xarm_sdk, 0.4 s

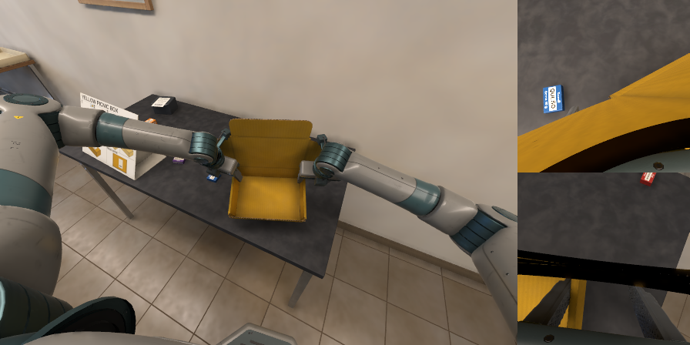R 676 -36 134, 48 10 -87, 17 -99 -2, 75. L 626 270 133, 47 -3 -88, -15 -99 -4, 72. Base. Head 15 46. Camera 135 23 709, 67 18 -72, 26 -97 0
right.set_servo_cartesian([675.7, -36.0, 133.5, -179.0, -29.2, 9.3])
right.set_gripper_position(501)
left.set_servo_cartesian([626.3, 269.6, 133.2, -177.4, -27.8, -9.9])
left.set_gripper_position(480)
base.move(0.0, 0.0, 0.0)
head.move(15.0, 46.0)

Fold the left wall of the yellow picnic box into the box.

right.set_servo_cartesian([677.6, -42.4, 133.5, -178.3, -29.0, 7.7])
right.set_gripper_position(479)
left.set_servo_cartesian([624.3, 272.4, 132.6, -177.6, -27.9, -11.4])
left.set_gripper_position(460)
base.move(0.0, -0.1, 0.0)
head.move(14.9, 46.0)
